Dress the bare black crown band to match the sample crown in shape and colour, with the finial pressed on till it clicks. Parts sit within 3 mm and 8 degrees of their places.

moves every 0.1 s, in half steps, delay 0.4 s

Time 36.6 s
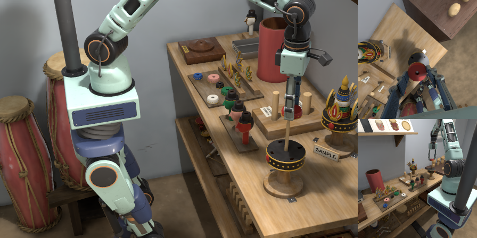C533 R569693548500600500461500408057e494600589

R500530500
R500546500
R500562500
R500572500
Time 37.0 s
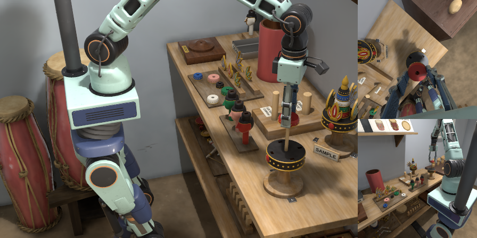C533 R568699548500600500461500408057e495600589

R500570500
R500552500
R500534500
R500522500
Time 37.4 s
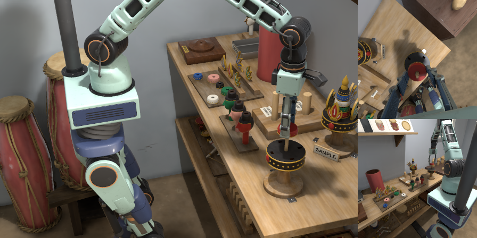C533 R568709548500600500461500408057e498603587

R500514500
R500508500
hold
hold
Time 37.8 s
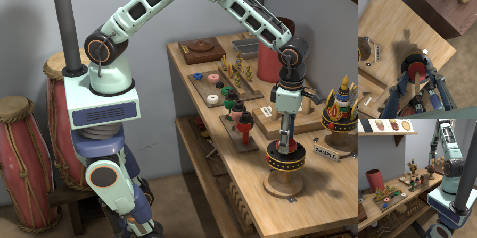C533 R568721548500600500461500408057e501607586

R500502500499500502514
R500502500500500500507
R500502500500500500500
hold
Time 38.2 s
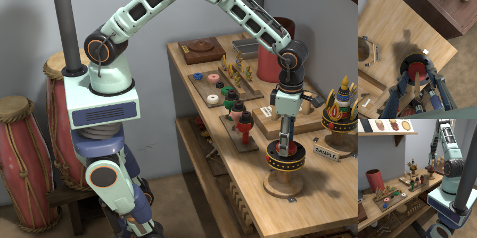C533 R568723548500600500461500408057e502608586

R500488500
R500466500
R490448512
R474444532
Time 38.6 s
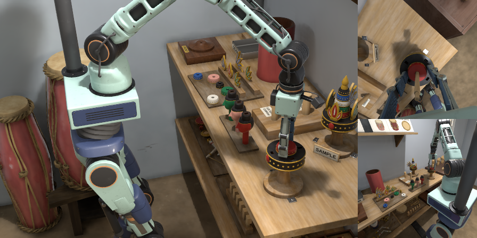C533 R568723548500600500461500408064e502608585

R457450554500498500496
R443458571
R439470584
R445480592502498501500
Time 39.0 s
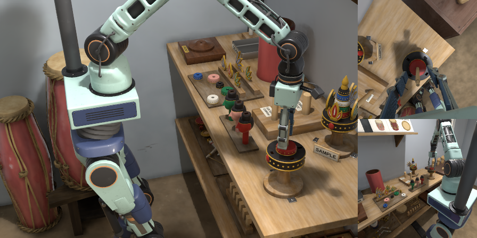C533 R566715549500600500461500408064e499605587

R459486596
R469490603501498502500
R476494608
R480496609499498502500
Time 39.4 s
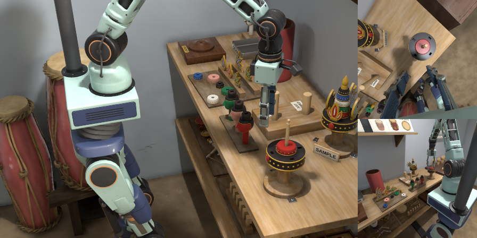C533 R554707566501600499462500408060e487592596

R482496609
R484496608502498501500
R485498606
R486498609502498501500
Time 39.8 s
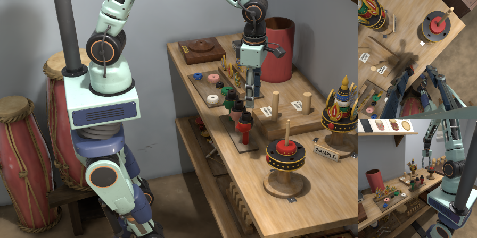C533 R548705586500600500463500407060e477586605

R486498609
R488496609502498501500
R488498609
R488502609502498501500
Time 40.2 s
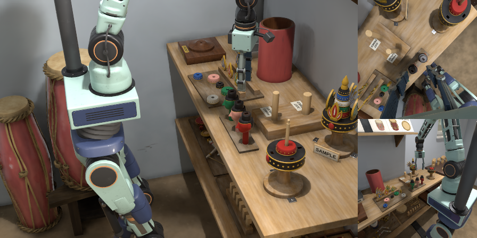C533 R545704610500600499464499407060e472583612

R488508609
R489514607502498501500
R489522605502496501500
R490534603
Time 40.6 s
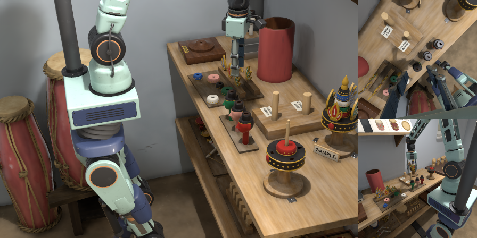C533 R542703634500600499465499406060e471583619

R490548597
R490564589
R492578575500498500500e545540545
R495588557e548544543
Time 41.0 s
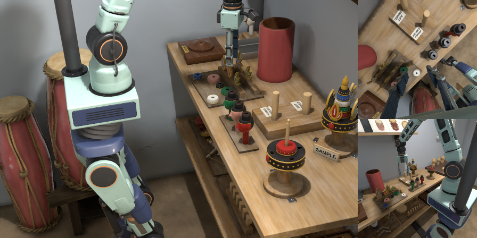C533 R540707657500600499467499406060e474586627

R496594541e542546542
R496598526e540548539
R498584512502500499500e533542529
R501562502e523530520
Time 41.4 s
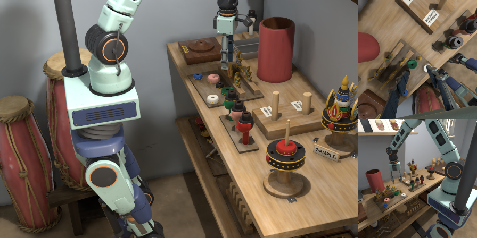C533 R537723679499600499468498405060e483594638

R501536498
hold
R500502500
hold
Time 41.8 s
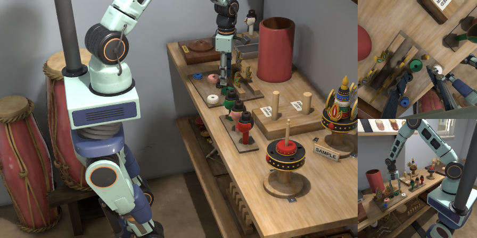C533 R537742684499600499468499405060e492604647

hold
hold
hold
hold
R500520500
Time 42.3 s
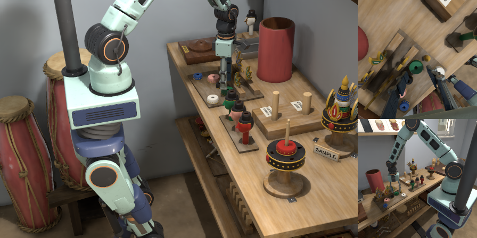C533 R537745684500600500468499405060e494607649

R500538500
R502542501
R500534500
R500520500
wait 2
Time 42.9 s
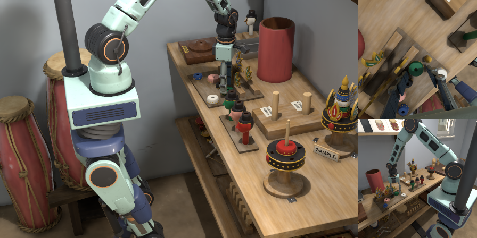C533 R537749684499600500468499405060e496609650

R498500499500500500460
R500500500500500500460
R500500500500500500460
R500500500500500500460
R500500500500500500490
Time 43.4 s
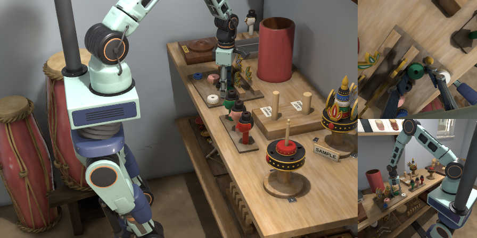C533 R537754684500600500468499405060e498612651

R500500500500500500490
R500500500500500500490
hold
hold
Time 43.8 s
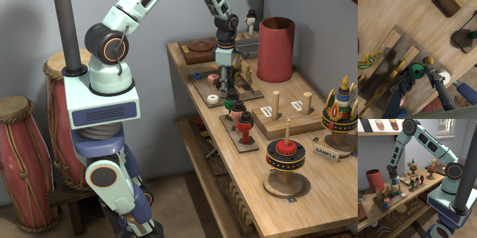C533 R537754684500600500468500405051e498612651

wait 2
R500474500
R501446498
R498420491
R498406485
R500398473
R499396462
